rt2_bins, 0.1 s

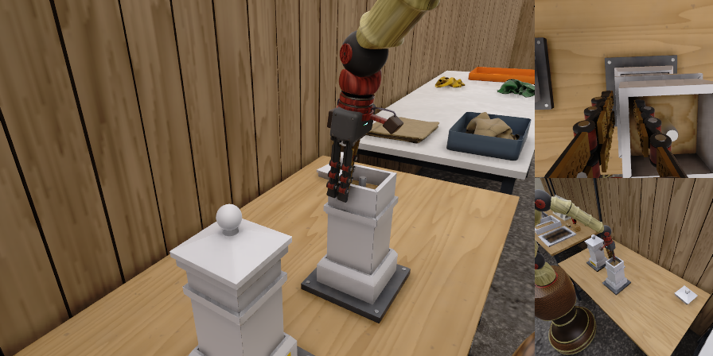R 574 -141 1018, 12 1 -99, 19 -98 1, 24. Base. Camera 125 459 1388, 68 -60 -42, -67 -74 -5

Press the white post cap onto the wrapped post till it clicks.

0 127 128 134 128 128 128 209 128 128 128
